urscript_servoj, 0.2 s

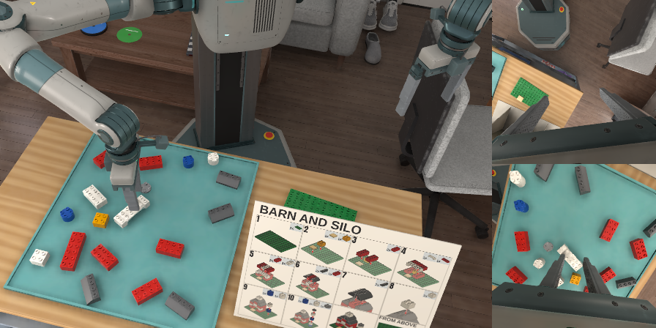R joints 114 62 -122 111 -83 76 -31, 539 -394 98, 0 1 -100, 97 -23 0, 45. L joints 114 55 -93 106 108 -102 61, 549 329 288, 0 0 -100, -15 99 0, 128. Torso joints 615. Base. Camera 1213 -349 1064, -58 20 -79, 26 96 6
servoj([1.9923, 1.0878, -2.1355, 1.9451, -1.4545, 1.3191, -0.5459]) # right
rq_move(164) # right
servoj([1.9909, 0.9559, -1.6288, 1.8502, 1.8812, -1.7755, 1.0704]) # left
rq_move(0) # left
set_torso([0.615])
set_base([0.000, 0.000, 0.0000])

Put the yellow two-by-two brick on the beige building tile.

servoj([1.9868, 1.1940, -2.1356, 1.8716, -1.4843, 1.3595, -0.5558]) # right
set_base([0.000, 0.000, -0.0002])
